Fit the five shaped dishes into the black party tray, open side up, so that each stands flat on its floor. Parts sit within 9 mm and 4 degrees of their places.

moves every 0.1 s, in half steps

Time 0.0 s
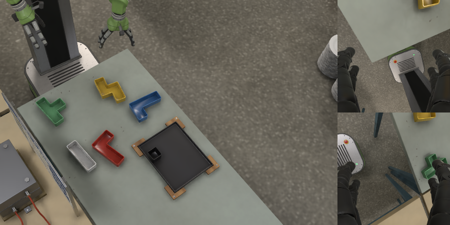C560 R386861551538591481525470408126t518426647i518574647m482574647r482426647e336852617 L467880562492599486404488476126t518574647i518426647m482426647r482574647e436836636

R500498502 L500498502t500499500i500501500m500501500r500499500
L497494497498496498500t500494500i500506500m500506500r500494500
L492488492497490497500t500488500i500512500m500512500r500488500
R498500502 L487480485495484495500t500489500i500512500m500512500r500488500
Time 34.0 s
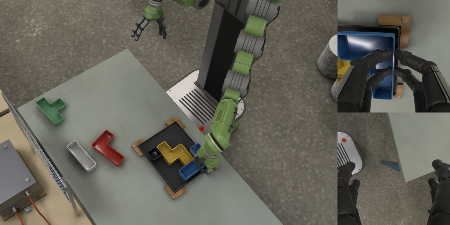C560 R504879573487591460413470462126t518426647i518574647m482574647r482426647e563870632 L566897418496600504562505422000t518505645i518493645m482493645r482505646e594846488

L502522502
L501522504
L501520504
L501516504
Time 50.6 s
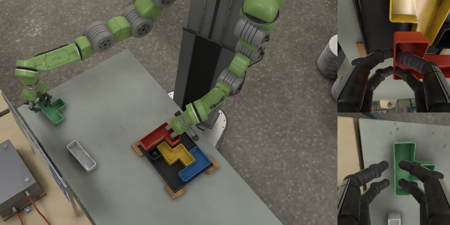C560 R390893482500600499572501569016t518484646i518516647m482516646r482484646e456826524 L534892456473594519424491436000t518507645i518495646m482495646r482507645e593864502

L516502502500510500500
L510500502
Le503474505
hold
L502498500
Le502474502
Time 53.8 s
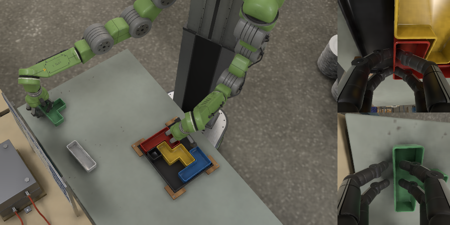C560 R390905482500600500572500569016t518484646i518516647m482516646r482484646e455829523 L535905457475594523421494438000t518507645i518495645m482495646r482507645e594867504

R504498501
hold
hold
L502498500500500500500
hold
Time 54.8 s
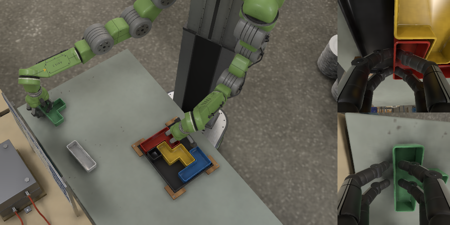C560 R391905482500600501572500569010t518487646i518513647m482514646r482486646e455829523 L535905457475594523421494438000t518508646i518494646m482494646r482507646e594866504

Rt500505500i500495500m500496500r500504500 Lt500501500i500499500m500499500
Rt500505500i500495500m500496500r500504500 Lt500501499i500498499m500499499r500501499
Ri500495500m500496500r500504500 Lt500502499m500498499r500501499
Rt500505500i500494499m500496500r500504500 Lt500504499i500496499m500497499r500503499
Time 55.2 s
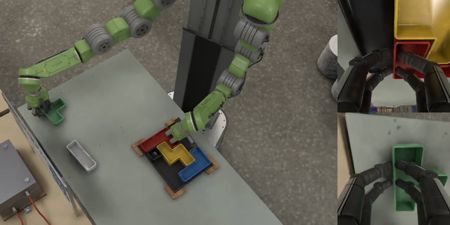C560 R391905482500600501572500569001t518492647i518509647m482510646r482490646e455829523 L535905457475594523421494438002t518510646i518492646m482492646r482510646e594866504

Rt500499500i500499499m500496500r500504500 Li500497500m500497500r500503500
Rm500501500r500504500 Lt500501501i500496501m500496501
Rt500510496i500486494m500488495r500511495 Lt500501501i500497501m500496501r500502501
Rt500521489i500471483m500473484r500526484 Lt500501501i500497501r500502501
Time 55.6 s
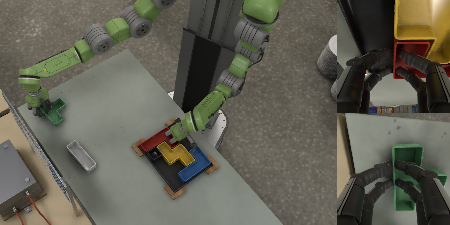C560 R391905482500600500572500569000t518492647i518508647m482509647r482493647e455829523 L535905457475594523421494438009t518513646i518488646m482488646r482512646e594866504

Rt500529481i500459471m500461472r500537472
Rt500529481i500460470m500462472r500537472 L502496502
L503490503
R504492501m500463473r500536473 L504478501
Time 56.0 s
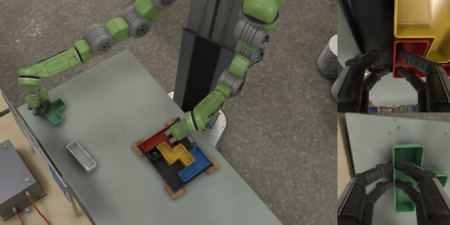C560 R390905482500600501572499569000t518494646i518507646m482507645r482494645e455829523 L535904457475594523421494438011t518514646i518486646m482486647r482514646e594866504

R504480501 L502466500
R506466499500500498500e502502498 L505456497
R515452495 L510452490498496498500t500501501
R529446488 L517454477495492495500
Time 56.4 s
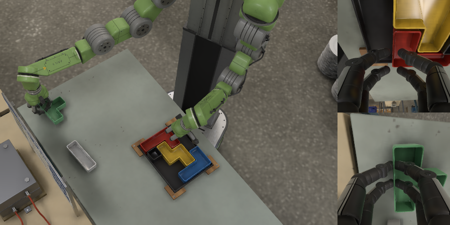C560 R392898481501600501572499569000t518495646i518507646m482507645r482495645e456829523 L536895456475594522422494437012t518514646i518486646m482486647r482514646e593861502

R548450480502500498500 L527456461491488494500
R564460469502502498500e535514490 L539460445487482493500
R583474461 L553468430484476490500
R594486456503502497500 L563478420482472488500
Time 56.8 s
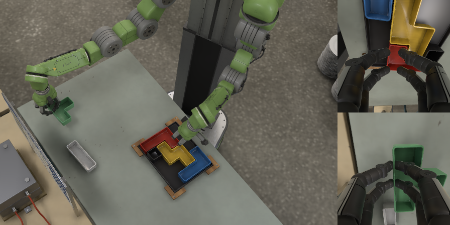C560 R404890475501600501573499569000t518495646i518507646m482507645r482495645e465832522 L544887444478597511431492428012t518515647i518486646m482486647r482514646e593856499

R598492455 L568486417482472488500
R597494454503502497500 L572492418484472490500
R597496454e546504486 L577492423483472492500
R597496454500502498500i500460470r500535474e546502488 L580490428485470493500
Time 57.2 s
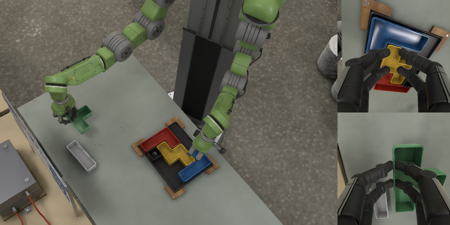C560 R425889464502600503574497568000t518495646i518507646m482507645r482495645e476835519 L559885425485599495447488416012t518515647i518486646m482486647r482514646e594856494

R598496457 L581488432487470493500
R597496454500502498500 L582486439487472493500
R595496454 L583486443487472495500
R594496456498502498500 L581488449486472497500
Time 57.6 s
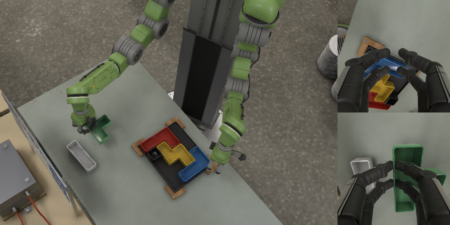C560 R446888453502600503575497567000t518495646i518507646m482507645r482495645e486837516 L577882411491598484466482408012t518515647i518486646m482486647r482514646e596856488

R596498456498504498500 L580490455486472497500
R594498458 L575492460486474497500
R594498458500502500500 L565494468488476497500
R594498456 L548494476490482500500
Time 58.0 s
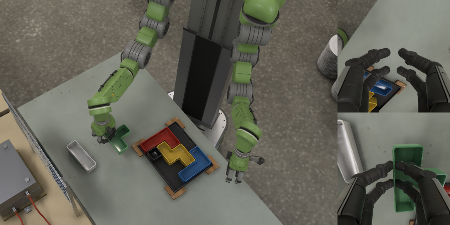C560 R466888443502600502576497565000t518495646i518507646m482507645r482495645e494838512 L593880401496596474484474405012t518515647i518486646m482486647r482514646e600858484

R594500456500502498500 L534496485490486500500
R592500457 L520498492494492499500
R592500457498502500500 L509498498
R592500457498502500500 L502498500498498500500
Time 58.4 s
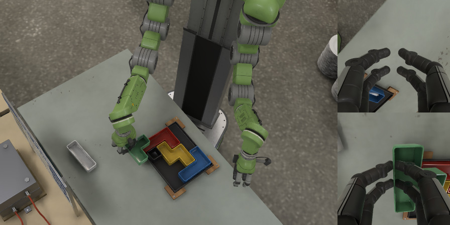C560 R487889433502600503577496564000t518495646i518507646m482507645r482495645e502838506 L598880398498595470490470405012t518515647i518486646m482486647r482514646e601859484

R592500457
R594502458498502498500i500459469r500535475 L499498504
R594504458 Le498460516
R587504458498502500500
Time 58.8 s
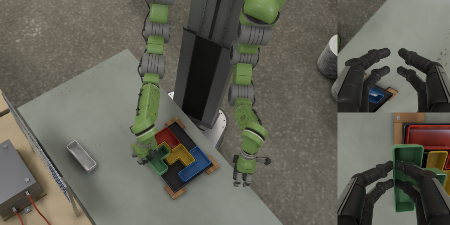C560 R508890422503600503578496563000t518495646i518507646m482507645r482495645e511836497 L598880398498595469491469405012t518515647i518486646m482486647r482514646e601859484

R576502464498502500500
R560502472
R541500483498502498500
R525500491
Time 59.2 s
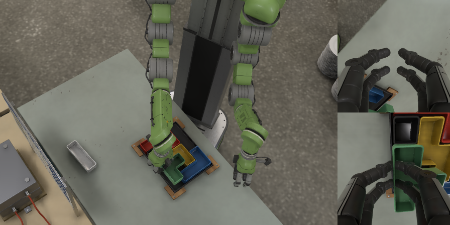C560 R522891415502600503579496562000t518495646i518507646m482507645r482495645e517832491 L598880398498595469491469405012t518515647i518486646m482486647r482514646e601859484

hold
R502498502498500500500
hold
hold
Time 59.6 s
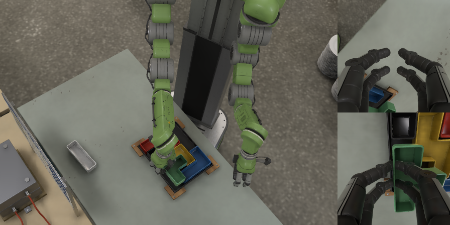C560 R523891414503600503579496561000t518495646i518507646m482507645r482495645e518832490 L598880398498595469491469405012t518515647i518486646m482486647r482514646e601859484

hold
hold
R495498505 L497498503
Rm500463474r500534476
hold
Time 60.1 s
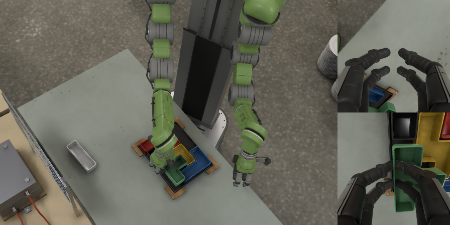C560 R523891414503600502579496562000t518495646i518507646m482507645r482494645e518832491 L598880398498595469491469405012t518515647i518486646m482486647r482514646e601859484

hold
R499500504502500498500 L499498504
R499504504504500499500
R497506503
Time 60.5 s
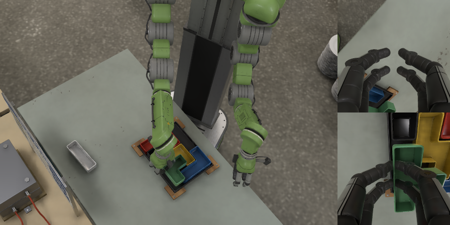C560 R523892415503600504579495561000t518495646i518507646m482507645r482494645e517831490 L598880398498595469491469405012t518515647i518486646m482486647r482514646e601859484

R499510504502500498500
R499512504
R499514504
R499518504
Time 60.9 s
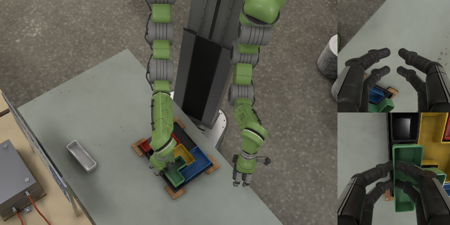C560 R523896415504600505579494561000t518495646i518507646m482507645r482494645e517831489 L598880398498595469491469405012t518515647i518486646m482486647r482514646e601859484

R499520504
R499524504
R500522502
R499520504
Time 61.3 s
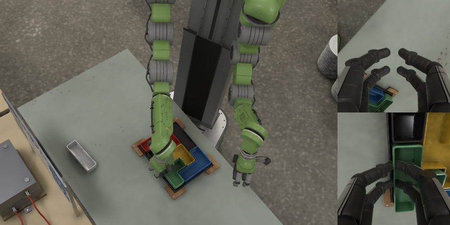C560 R523901415504600505579494561000t518495646i518507646m482507645r482494645e517833489 L598880398498595469491469405012t518515647i518486646m482486647r482514646e601859484

R499518504
R497512503
R499506504
hold
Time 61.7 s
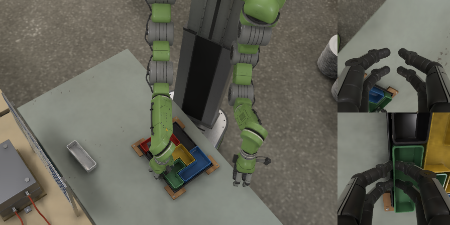C560 R523904415504600505579494561000t518495646i518507646m482507645r482494645e517833489 L598880398498595469491469405012t518515647i518486646m482486647r482514646e601859484

hold
R499500504t500522487i500467478m500471482r500527484
Rt500508496i500487494m500489495r500510496
Rt500499500i500501500m500501500r500499500
Rt500499500
Rt500498500i500501500m500501500r500499500
Rt500498500i500501500m500501500r500498500
Rt500494500i500505500m500505500r500494500
